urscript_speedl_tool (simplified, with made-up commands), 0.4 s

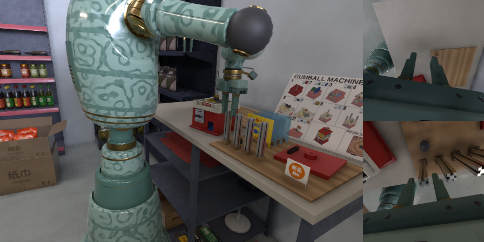R 181 188 750, 0 100 0, 51 0 -86, 36. L 37 -44 1394, 0 100 0, 98 0 18, 30. Base. Camera 1143, 1 29 96, 100 -3 0

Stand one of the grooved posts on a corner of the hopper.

right: speedl(in_tool([-0.001, 0.000, 0.022, 0.00, 0.00, 0.00]), a=5)
right: rq_move(172)
left: speedl(in_tool([0.000, 0.000, 0.000, 0.00, 0.00, 0.00]), a=5)
left: rq_move(186)
set_base([0.000, 0.000, 0.000])
